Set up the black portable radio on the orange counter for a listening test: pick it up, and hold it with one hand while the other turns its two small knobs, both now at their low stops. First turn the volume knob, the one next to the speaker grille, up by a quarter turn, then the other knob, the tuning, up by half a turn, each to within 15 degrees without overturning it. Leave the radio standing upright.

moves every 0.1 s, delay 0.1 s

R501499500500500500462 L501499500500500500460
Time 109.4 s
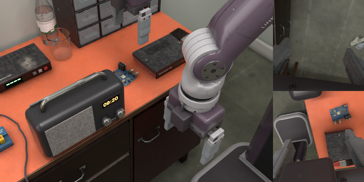C547 R495622416499600500438500579094e529504421 L527636341501600500562500422094e571525346

R500498498 L498499502500500503460
R497498496 L494500506499499507460
R495497493500499501500 L489501511499498511500
R492497492500498501500 L484501515499498514500
R490496490 L481501516500498517500
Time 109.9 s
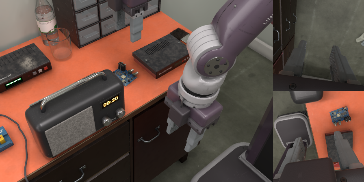C547 R493622414499600500437499578056e528504420 L523637344489599499563506423043e571524348

R489496488500498500500 L481501517501497519500
R489496488 L481501517502496520500
R489496488 L481502517502496520500
R488496488499499501500 L482502517503497520500
R488496488 L483501517504497520500
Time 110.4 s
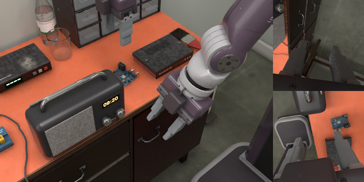C547 R486620408499600500436499576056e526506417 L512639352457590499562528427043e572525353

R489496488500499501500 L484501516505497520500
R489496488500499501500 L486502513507498519500
R489497488 L488502513510501518500
R489498488500499501500 L489501513512504516500
R489498488 L491502512513506515500
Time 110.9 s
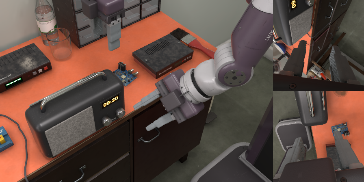C547 R479619402498600500434499575056e524508413 L503640360431571508550556434043e570533355

R488498488 L492502511513507514500
R488498488 L493502511513508514500
R488498487499500501500 L493501511514508514500
R489499488 L494501511513509514500
R488499488 L495502510513510514500
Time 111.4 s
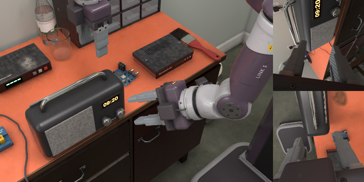C547 R473619395498600499434499575056e522512410 L498641366418548532526580445043e568545350

R488501488 L496502509512511514500
R488502488499501501500 L496503508512511514500
R489504488499502502500 L497503507511512513500
R489505489 L498504507510512513500
R491507491500502501500 L500503506509512512500
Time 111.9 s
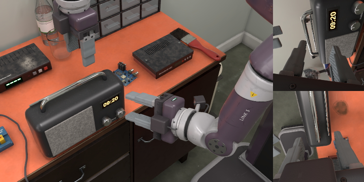C547 R466620389496600499435499576056e518517407 L495643371419520555496592461043e566564343

R494508494499503501500 L501503504508511511500
R498508496 L501502503505509509500
R500506498500501501500 L502502502503506507500
R501503499 L502501501502504504500
R501501500
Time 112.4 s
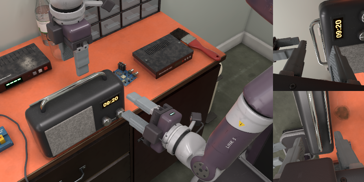C547 R463625387495600499438498578056e516522405 L495645373427501568476593473043e568582339

hold
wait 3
R502498500
R503497500 L503498500
hold
hold
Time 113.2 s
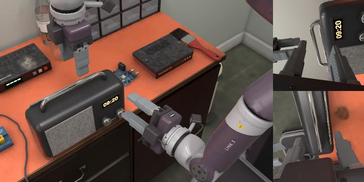C547 R463625387495600498438498578056e516522405 L495645373428500569475593474043e569583339

hold
R498503495 L501499500510500491500
R494509491500501500500 L501499500521500481500
R492520490 L501499499528500473500
R493529491499501500500 L501499499532500469500
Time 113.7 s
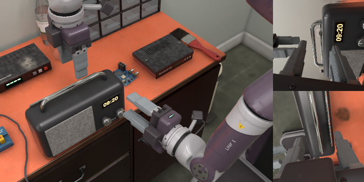C547 R462626385495600499438498579056e515524404 L495644373428500569488599488043e568583339

R495534494 L502499500534500468500
R498534498500501501500 L502499501534500469500
R500526500 L502498500529500473500
R501517500 L501498500523500478500
R501507499 L501498500513500488500
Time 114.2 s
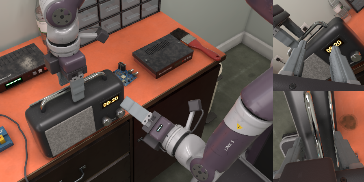C547 R459643383496600499439499579056e510539401 L495644373428500569540581543043e567582339

L502499500
hold
hold
R501499501500500500460
R501499501500500500460
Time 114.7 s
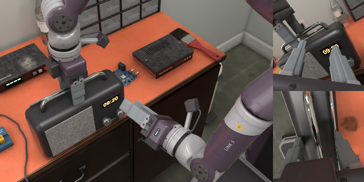C547 R459645382495600498439498579056e510540401 L495644373427500569548571551043e567582339

R502498500500500500460
R502498500500500500476
hold
hold
R502500500
R501494500
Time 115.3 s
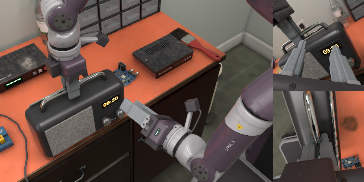C547 R459644382495600498439498579011e510540401 L495644373427500569548571551043e567582339

R501486500
R501475500500499500500
R502465499500497501500
R503458499500496501500
R502458500500494500500
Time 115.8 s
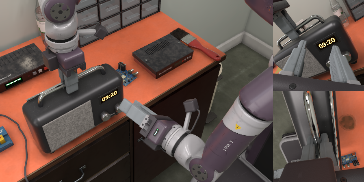C547 R458637382495600498438498578011e511534402 L495645373428500569548571551043e567582339

R501463500500494500500
R500470500500494500500
R501475499500495500500
R501481500500496501500
R502488500
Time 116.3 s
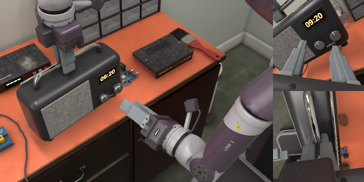C547 R458622382496600498430499571011e515524403 L495644373428500569548571551043e567582339

hold
R502495500500500499500
hold
R502495500
hold
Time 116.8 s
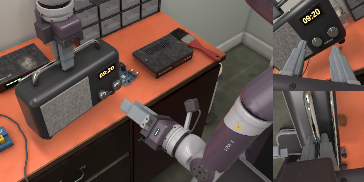C547 R458620382496600497428499570011e515523404 L495644373427500569548571551043e567582339

hold
R503495500
R503495500
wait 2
L496500503
L489502507
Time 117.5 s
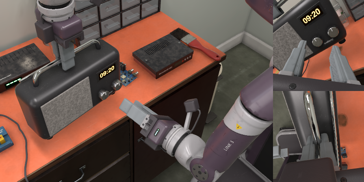C547 R459620382496600497429499570011e516523404 L495644373427500569548571551043e567582339

L481504512
L476505516500501500500
L475504519
L483501514
L494499506
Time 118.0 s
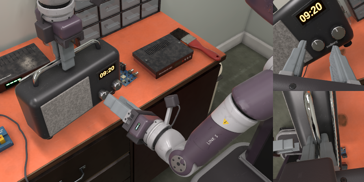C547 R459620382496600497429499570011e516523404 L484647380429499570549571551043e569593345

hold
hold
hold
hold
hold
L503498501
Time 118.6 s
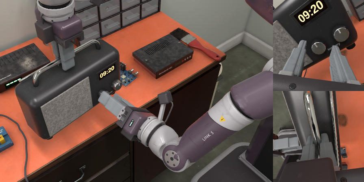C547 R459620382496600497429499570011e516523404 L482647381428500570549571551043e569595346

L504497501
hold
hold
hold
R505492501 L504496501
R508490502 L506493503501500501500
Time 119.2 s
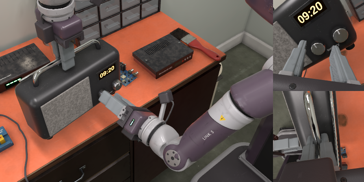C547 R459620382496600497429499570011e516523404 L482647382428500570549571551043e569595346

R510487503 L506491506
R511487503 L505490508
R510487503 L503491509
R508490502 L501493508
R505492501 L500496505
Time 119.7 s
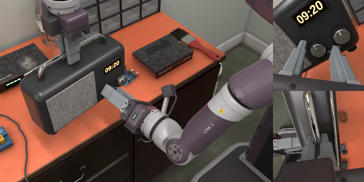C547 R462616384495600497429498570011e518518405 L484644385428499570548571551043e567589348

R503493500 L500497503
R503494500
hold
hold
L502498500500499500460
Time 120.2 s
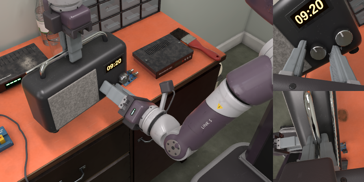C547 R463615384495600497429499570011e519516405 L483643386428499570549571551043e567589349

L502498500500499500460
L502498500500500500473
hold
L502498500496500505500
L502498500488500512500
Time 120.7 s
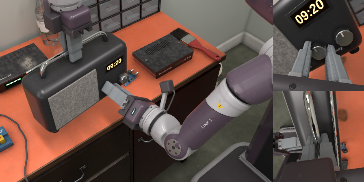C547 R463615384496600498429499570011e519517405 L483643386428499569549571552027e566588349

L503498500480500519500
L503498500475500524500
L502498500471499528500
L502498500469499531500
L502498500468499531500
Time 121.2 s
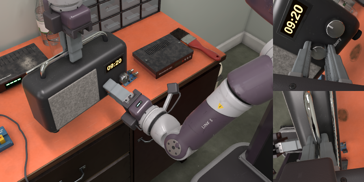C547 R463615384496600497428499570011e519517405 L483643386428499569518596520027e567589349

Re499502500 L503498500468499531500e506506500
L503498500469500530500
L502498500471500528500
L502499500476499523500
L503499500481499518500
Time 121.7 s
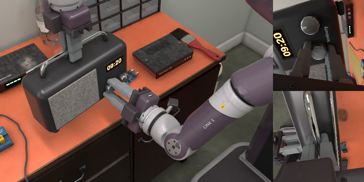C547 R463615384496600498429499570011e519517405 L483643386428499570465587465027e569591349

L503499500487500512500
hold
R502495500 L502498500499500501500
hold
hold
L502498500500500500516
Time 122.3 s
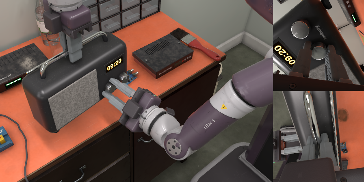C547 R463615384496600497428499570011e519517405 L483643386428499569450571450027e570591349

hold
hold
hold
L505498498
L510499493
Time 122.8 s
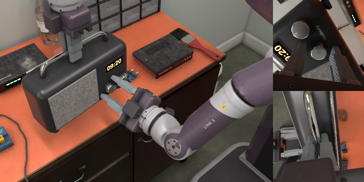C547 R463615384496600497429499570011e519517405 L483643386428499569450571450043e570591349

L514499491
L516498492
L518497498
L520498508
L519499517
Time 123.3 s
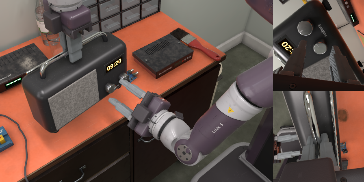C547 R463615384495600497429499570011e519517405 L489643383428499569451571450043e570586347

L515498521
L508498520
L499498517
L493498512
L494498508
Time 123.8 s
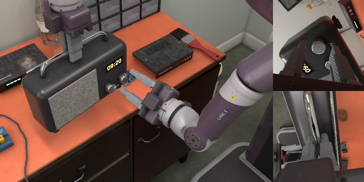C547 R463615384496600497429499570011e519517405 L493643393428499569450571450043e570583353

L497498505
L500499502
hold
hold
hold
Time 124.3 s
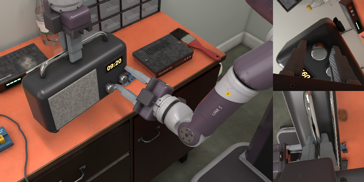C547 R463615384496600497429499570011e519517405 L491643395428499569450571450043e570585354

L502498500
L502498500500500500460
L502498500500500500460
L502498500500500500470
hold
L502498500498500502500
L502499500491500509500
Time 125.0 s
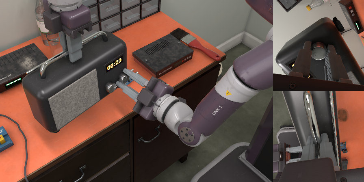C547 R463615384496600498428499570011e519517405 L491643395428499569451571450027e570584354

L502499500483500517500
L502498500476500524500
L502498500471499529500
L502498500467499532500
L503498500465499533500
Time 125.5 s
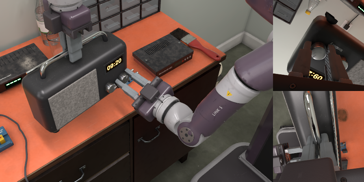C547 R463615384495600498428498570011e519517405 L491643395428499570434531432027e571585354

L502498500465499534500
L502499500465499535500
L502499500465499535500
R502495500500501500500 L502498499465499534500
L502498499465499534500
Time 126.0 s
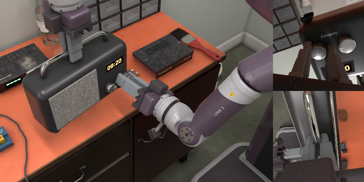C547 R463615384496600498428498570011e519517405 L491643395428499570442445440027e573587354

L502498500465499535500
L502498500465499535500
L502498500465499535500
L502498500465499535500e503505500
L502498500466499535500e500503500
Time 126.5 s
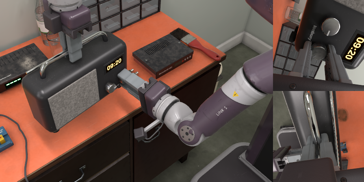C547 R463615384496600498429499570011e519517405 L491643395428500570493401493027e576589354

L502498500468499532500
L502498500472500528500
L502498500477500523500
L502498500483500517500e499500499
L502498500491500510500
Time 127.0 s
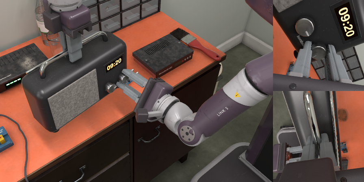C547 R463615384496600498429498570011e519517405 L491643395428499570544421544027e577590354

hold
hold
L502497500500500500500
hold
L502498500
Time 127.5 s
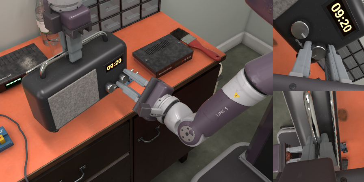C547 R463615384496600498429499570011e519517405 L491643395428499570550429550027e577590354

L502498500500500500516
hold
hold
hold
L503499499
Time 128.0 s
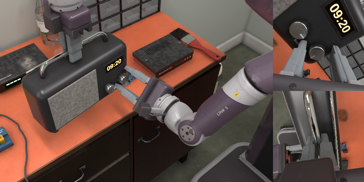C547 R463615384495600497429499570011e519517405 L491643395428499570550429551043e577589354

L509499493
L516499487
L524498479
R502496500 L530499473
R500503499500501500500 L533499470
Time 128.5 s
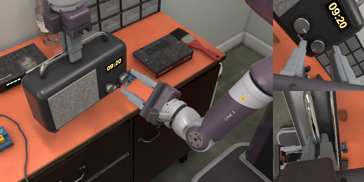C547 R463615384496600497429499570011e519517405 L496643390428500569549429551043e578586351

R498513498500503500500 L532499472
R496524498501506500500 L525499479
R494530498501507500500 L517499486
R495535498500507500500 L509498494
R497536498500506500500
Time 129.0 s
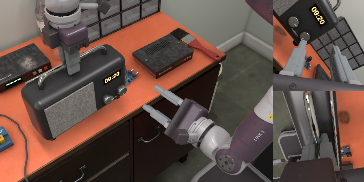C547 R461626383495600498434498575011e515526403 L509643377428500569549429551043e582582343

R499533499500504500500
R500525499
R502515499
R502507500
R502500500
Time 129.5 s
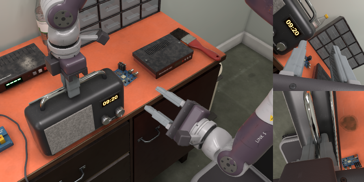C547 R459644382495600498439499579011e511539401 L510643377428499569549429551043e583582342

hold
L502499500
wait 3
L501499499
hold
hold
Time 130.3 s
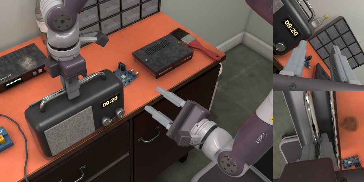C547 R458644382495600498439499579011e510540401 L510643377428499569550429551043e583582342

hold
R503501501500500500540
R503501501500500500540
R504501500500500500540
R503500500500500501512
hold
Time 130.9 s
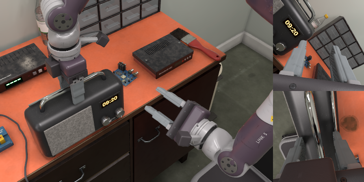C547 R459645382496600498439499579053e510541401 L510643377428499569550429551043e583582342

hold
R502494500
R502485500
R502472500
R503461501
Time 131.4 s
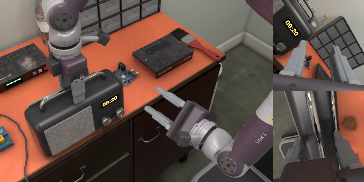C547 R459642382495600498439498579055e511538401 L510643377428499569550429551043e583582342

R504455501
R505453501
R504459500500500499500
R502471500
R502484500
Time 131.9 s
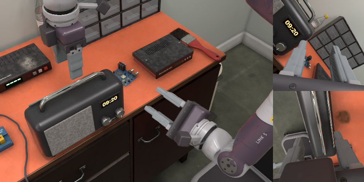C547 R460621383494600498439498579055e516523404 L510643377428499570550429550043e583582342

R502493500
hold
hold
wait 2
R501499500
R500499500
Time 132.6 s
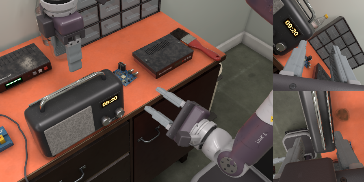C547 R460617383495600498439499579055e517521404 L510643377428499569550429551043e583582342

hold
hold
hold
R502499500
hold
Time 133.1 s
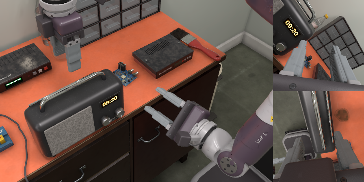C547 R460617383495600498439499579055e517521404 L510643377428499569550429551043e583582342

hold
hold
hold
hold
hold
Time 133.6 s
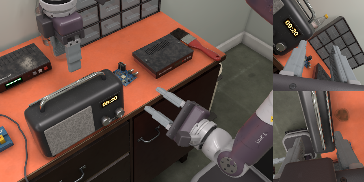C547 R460617383495600498439499579055e517521404 L510643377428499569550429551043e583582342

done
